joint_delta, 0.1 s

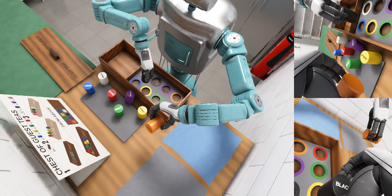R joints 110 25 -74 115 81 -74 36, 459 23 160, 0 0 -100, 55 83 -1, 40, tips 14 18 124, 21 72 125, 4 74 125. L joints 98 49 -55 84 106 -79 -75, 619 230 193, 50 -9 -86, 17 98 0, 41, tips 15 -18 124, 21 -74 125, 4 -74 125. Torso joints 173. Base. Camera 818 319 844, -34 -27 -90, -67 74 3

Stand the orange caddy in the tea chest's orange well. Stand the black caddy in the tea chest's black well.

R500491491558491507549485t501516497i499489498m500493498 L501500500500500500500485t501484497i500511498m500506499 B500500500
